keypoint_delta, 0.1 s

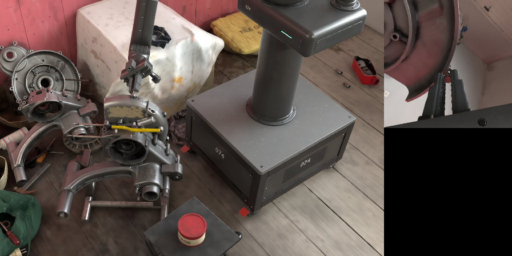R -166 1092 1283, -1 0 -100, 82 -57 0, 11. Camera 1606, 2 70 71, 100 -3 0

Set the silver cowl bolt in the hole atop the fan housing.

R499500500515498500485499500
